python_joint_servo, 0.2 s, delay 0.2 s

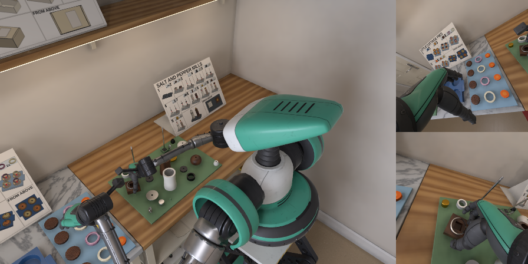R joints 84 -14 -92 61 39 -82 110, 537 202 39, 10 22 -97, 91 -42 0, 51, tips 15 2 125, 15 92 125, 6 44 75, -10 41 66, -22 39 60. L joints -3 56 56 126 64 -108 16, 342 480 239, 0 0 -100, -96 -26 0, 96, tips 15 12 123, 21 -106 124, 4 -106 125, -13 -107 122, -28 -104 102. Torso joints 260. Base. Camera -231 600 1037, 52 -55 -65, -73 -69 0
right.servo_j([1.458, -0.251, -1.605, 1.065, 0.689, -1.428, 1.923])
right.gripper.move(0.051)
right.move_thumb(0.015, 0.002, 0.125)
right.move_index(0.015, 0.092, 0.125)
right.move_middle(0.006, 0.044, 0.075)
right.move_ring(-0.010, 0.041, 0.066)
right.move_little(-0.022, 0.039, 0.060)
left.servo_j([-0.057, 0.974, 0.976, 2.202, 1.119, -1.887, 0.286])
left.gripper.move(0.096)
left.move_thumb(0.015, 0.012, 0.123)
left.move_index(0.021, -0.106, 0.124)
left.move_middle(0.004, -0.106, 0.125)
left.move_ring(-0.013, -0.107, 0.122)
left.move_little(-0.028, -0.104, 0.102)
torso.move(0.260)
base.move(0.000, 0.000, 0.000)

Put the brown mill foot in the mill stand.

right.servo_j([1.443, -0.257, -1.614, 1.049, 0.677, -1.412, 1.927])
right.move_index(0.015, 0.093, 0.125)
right.move_middle(0.006, 0.044, 0.074)
right.move_little(-0.021, 0.040, 0.059)
